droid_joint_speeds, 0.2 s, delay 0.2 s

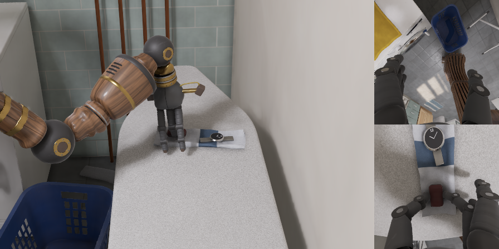R joints 33 13 81 4 -108 138, 634 -368 907, 11 -14 -98, -80 -60 0, 23, tips 0 -22 145, 23 82 144, 0 19 146, -23 77 145. L joints -10 141 121 -47 57 -68, 436 370 1168, 0 0 -100, 0 -100 0, 126, tips 0 76 145, 23 -74 147, 0 -74 147, -23 -74 147. Torso joints 788. Camera -299 -1264 1755, 62 57 -54, 67 -74 -1

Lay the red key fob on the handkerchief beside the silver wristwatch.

[0.00, 0.01, 0.00, 0.01, 0.00, 0.00, 0.93, 0.000, 0.000, 0.000, 0.000, 0.006, 0.001, 0.000, 0.000, 0.000, 0.000, 0.006, -0.005, 0.00, 0.03, 0.00, 0.02, -0.01, -0.01, 0.00, 0.000, 0.000, 0.000, 0.000, 0.000, 0.000, 0.000, 0.000, 0.000, 0.000, 0.000, 0.000, 0.000]
